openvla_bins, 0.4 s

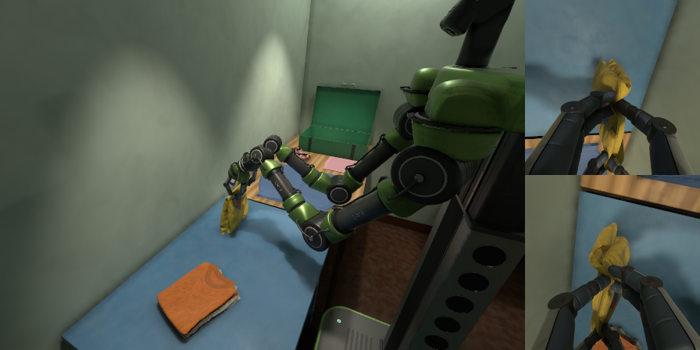R -82 36 1139, -26 83 49, 96 28 4, 0, tips 0 -11 143, 12 2 147, -12 2 146. L -123 87 1036, -25 82 51, -91 -38 17, 0, tips 0 11 144, 12 -3 146, -12 -3 146. Base. Camera 742, 2 -89 -46

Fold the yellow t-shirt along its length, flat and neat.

147 149 131 128 126 129 0 128 128 128 128 128 128 128 128 128 147 149 131 128 129 130 0 128 128 128 128 128 128 128 128 128 128 128 128
